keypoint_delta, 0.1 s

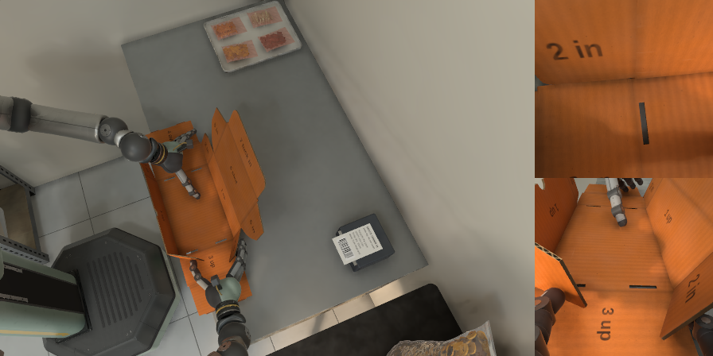R -144 1126 221, -28 34 90, 93 -15 34, 126, tips 0 -62 148, 23 86 139, 0 84 140, -23 55 147. L -223 1163 514, 52 84 16, 20 6 -98, 126, tips 0 103 124, 23 -102 129, 0 -102 129, -23 -103 128. Base. Camera 1929, 0 93 37, 100 0 0

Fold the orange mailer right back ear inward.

R497500500540497513460506485t500532502i500486506m500486506r500483500 L497521497493506504504493505t500487509i500500500m500500500r500511508 B500500500
